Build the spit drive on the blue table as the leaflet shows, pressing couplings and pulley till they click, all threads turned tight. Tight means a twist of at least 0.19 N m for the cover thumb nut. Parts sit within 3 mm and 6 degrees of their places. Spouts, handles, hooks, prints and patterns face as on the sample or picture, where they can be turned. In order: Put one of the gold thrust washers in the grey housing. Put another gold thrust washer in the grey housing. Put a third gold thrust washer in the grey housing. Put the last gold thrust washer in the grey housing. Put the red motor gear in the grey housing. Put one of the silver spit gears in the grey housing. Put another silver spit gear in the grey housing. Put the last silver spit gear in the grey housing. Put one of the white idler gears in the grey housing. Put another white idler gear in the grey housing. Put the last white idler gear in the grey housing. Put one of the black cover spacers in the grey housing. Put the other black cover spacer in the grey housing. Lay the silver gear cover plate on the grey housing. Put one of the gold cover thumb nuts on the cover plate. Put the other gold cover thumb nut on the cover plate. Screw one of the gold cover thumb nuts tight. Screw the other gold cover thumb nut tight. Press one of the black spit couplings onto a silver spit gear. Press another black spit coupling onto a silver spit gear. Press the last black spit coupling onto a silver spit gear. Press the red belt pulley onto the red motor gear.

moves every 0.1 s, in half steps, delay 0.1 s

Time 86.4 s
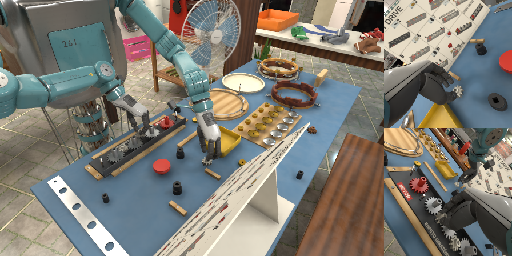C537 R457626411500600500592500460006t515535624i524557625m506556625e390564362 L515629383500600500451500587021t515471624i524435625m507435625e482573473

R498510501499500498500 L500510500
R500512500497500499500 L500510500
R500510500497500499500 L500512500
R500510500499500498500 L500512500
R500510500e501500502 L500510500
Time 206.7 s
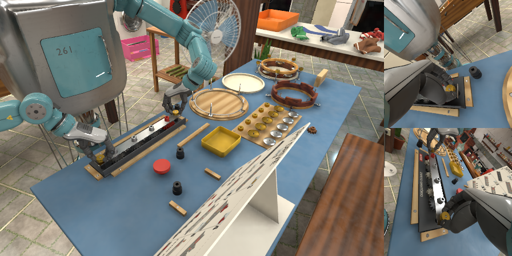C537 R432626377500600500599500515016t512531623i524561625m505562625e343575340 L488626442500600500598500483016t513470624i523441624m507436626e500569501

L499500498500500500500
hold
hold
hold
L500500500500500500500
Lt498474489i499509497
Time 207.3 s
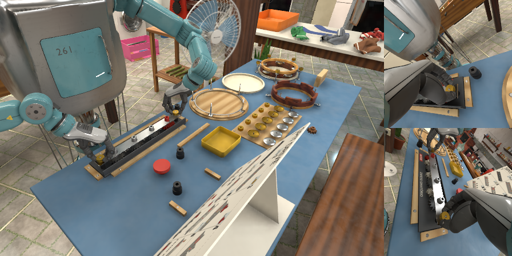C537 R432626376500600500599500515016t513530624i524561625m505562625e343575340 L488626442500600501599501483016t512469624i523441624m507436626e500569501

hold
Lm499514494
L500500500500500500500
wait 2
Lt500474490
R500500500500502500500t510527490i497487496m500488495 Lt500479493i499506498m499512495
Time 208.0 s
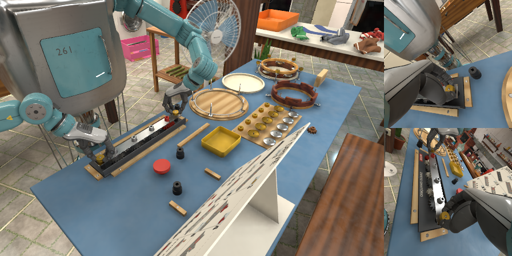C537 R432626376500600500599500515016t513530624i524561625m505562625e343575340 L488626442499600501599501483015t512469624i523442624m507435626e500569502

R500500500500512500500 L497500495499504498500t500492498i499502499m500505498
R502500499500524500500 L495500491t500501500i500499500m500499500
R502500499500530500500 L497498490499490498500i500499500
R500500500500532500500 L498500492500472500500t498501499i500499500m500498500
R500500500500532500500 L500500496498444501500t498501499i500499500m500497500
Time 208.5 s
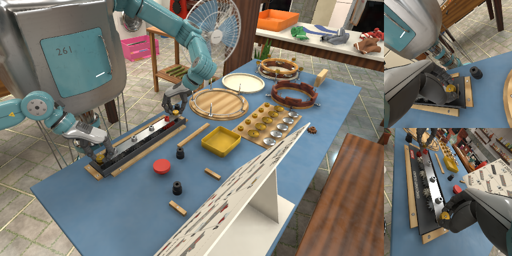C537 R432626377500600500600500499016t514530624i524561625m505562625e343577342 L487626441500600501599500488020t514472624i524439625m507434626e500569502

R500500500500532500500 L501500497497418499500t498502499i499498499m500496500
R500500500498532501500 L500500500499404498500i499498499
R499500498498532501500 L500500500500402500500m500499500
R501500497500522500500 L502500499500404500500
L502500499500406500500t503500501i500497501m499504499
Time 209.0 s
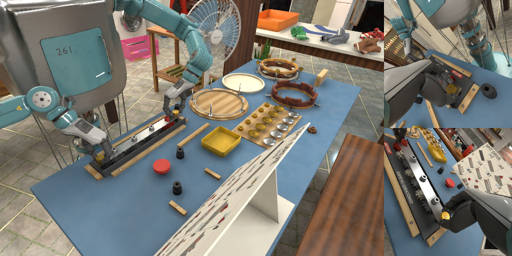C537 R432626377500600500596500472016t514530624i524561625m505562625e344584348 L487626441500600501575499566026t512474623i523436624m507430626e495566522

L500498500498422501500t503498501i501496501m499506499
L500498500498442501500t502497501m499506500
L499500498498466501500t501496501m500505500
Lt500496500i500499500m500499500
L500500500500506500500t501496499i499501500m500502499
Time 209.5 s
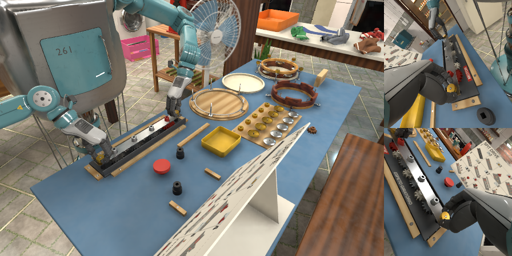C537 R432626377500600501596500471016t514530624i524561625m505562625e344585348 L487626441500600500538500592023t515472625i524432625m507436626e492562531

L500500500500520500500t502485495i499506499m499507497
L500502500500524500500t503476491i499511497m499513494e510500485
L499500498500524500500t502474490i499512497m499514494
L499500498500516500500t501474490m500515494
hold
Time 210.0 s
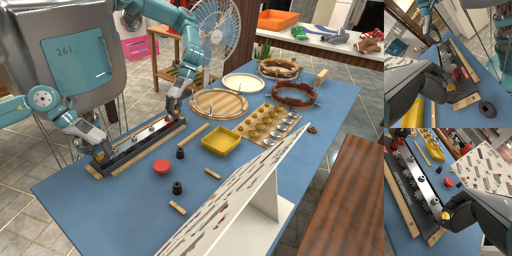C537 R432626377500600501596500471016t514530624i524561625m505562625e344585348 L487626441500600500554500584017t517469624i524436624m506437625e494563528

hold
hold
R499500498500494500500t508522492i498489495m500489495 L499500498500510500500
R499500498500490500500t503509498i499496499m500496499 L499500498500520500500
R499500498500492500500t500499500i500501500m500501500 L497500499500524500500
Rt500499500i500501500 L497500499500524500500
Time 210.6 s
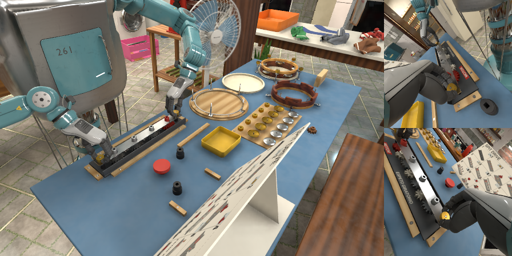C537 R432626377500600501597500476018t514529624i524561625m505563625e343583347 L488626441500600500561500579017t517469624i524436625m507438625e494564526

Rt500499500i500502500m500502500 Lt499474490m499512495
Rt500498500i499502500m500502500 L497500502501506502500
Rt500496500i499506500m500505500
Rt501496500i499506500
Rt501498500i500504500m501503500
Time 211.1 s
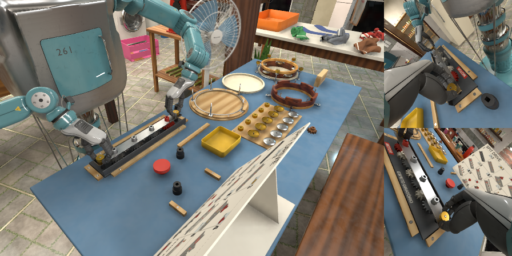C537 R432626376500600500597500476027t513525624i524567625m505567625e343583347 L488626441500600500568500574016t516469624i524436625m506438625e495564525

Rt501500500 L497500499500506500500
L497500499500516500500
R500500500i500499500 L496500500500522500500
Rt501500500 L496500500500524500500
L497500502502520499500t498475490m500511495
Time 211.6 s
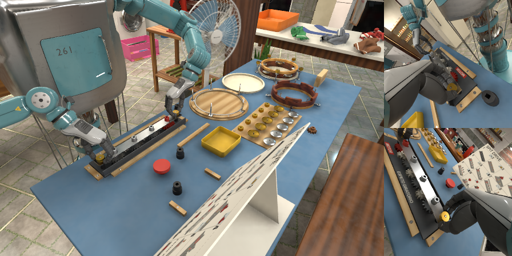C537 R432626376500600500597500476029t514525624i524569626m506569626e343583347 L488626441500600499575500566016t517469624i524436625m506439625e495565522

hold
L497500502501504502500
hold
hold
L495500503500510500500
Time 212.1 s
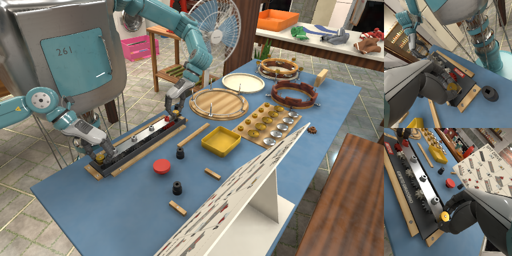C537 R432626376500600500597500476029t515525624i523568626m506569626e343583347 L488626440500600500579500561016t517469624i524436625m506439625e496566521

L495500503500520500500t496475490i498511496
L497500502503526501500
L497500502503526501500
L495500503
L495500503500508500500
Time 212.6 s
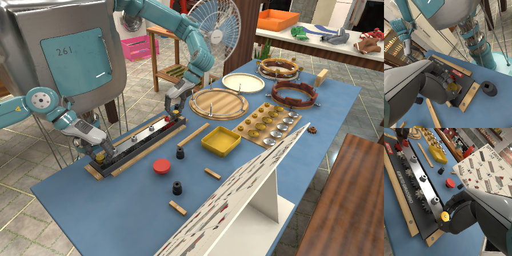C537 R432626376500600500597500476029t515525624i523568626m506569626e343583347 L488626440500600500588500548016t518469624i523435625m506440625e497567517

Lt494475490m500509496
hold
hold
L495500503501512502500t493475490
L495500503501524502500
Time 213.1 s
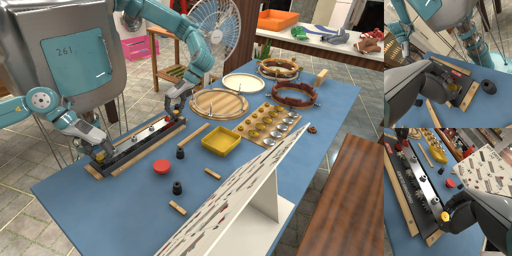C537 R432626376500600500597500476029t515525624i523568626m506569626e343583347 L488626440500600500589500545016t518469624i523435625m505440625e497567516

L495500503501530502500
L496498505500528500500
L497498506502518499500t507481493i498516495m500509496
Lt513481493i499513496m500510495
Li499512497m500509496
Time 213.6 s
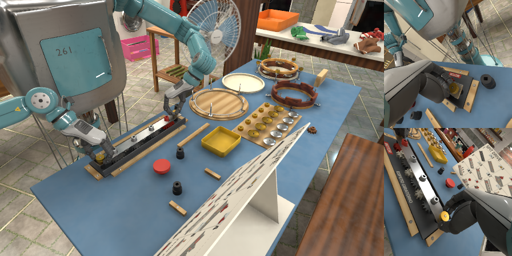C537 R432626376500600501597500476029t515525624i523568626m506569626e343583347 L487626439500600499596500528000t505454618i523438624m506444623e498568512

Lm500510496
Li498512497
L501500502500500500500t511487495i498512496m499511495
Lt511486495i498513496m498512495
hold
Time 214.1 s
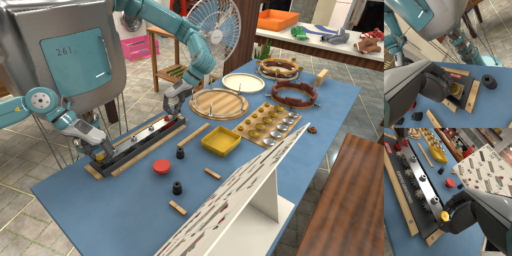C537 R432626376500600500597500476029t515525624i523568626m506569626e343583347 L486625439500600498596501528000t507454619i524440625m506445624e498569511

Lt510484494
L500500500500500500500i497513495m500512494
Lt510483493m500513494
Li497513495
hold
Lt510483492
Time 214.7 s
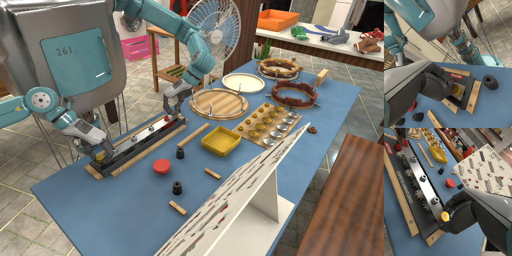C537 R432626376500600500597500476029t515525624i523568626m506569626e343583347 L486625439500600498596501528000t508455621i523443624m506446625e498569511

L500500500500500500500t510484492m499511494
Lt509488494i499509497m499508495
Lt509493496i500506498m500505497
Lt508498499i500503500m501502499
Lt507503501i500501500m501500500
Li499500500
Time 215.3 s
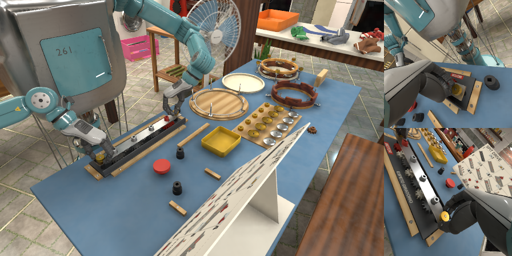C537 R432626376500600501597500476029t515525624i523568626m506569626e343583347 L486625438499600498596501528000t510457620i524443625m506446625e498569511

Li499501500
Lt506501501
L506504510502494499500t506503501i500500499m500499500
L510510517504488500500t506511502i500495500m500492501
L510510517506490499500t506518503i501490500m500486501
L506510515t507520504i500491500m500486500
Lt509521505m500492500
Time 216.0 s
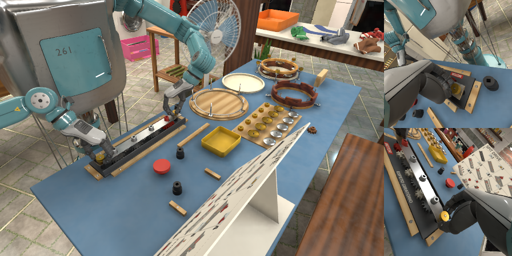C537 R432626376500600501597500476029t515525624i523568626m506569626e343583347 L487625439500600499594500533011t509461620i524435625m506435626e498568513

Lt508517504
Lt503505501
L500498500t499498500
Lt498495500m500501500
Lt498496500
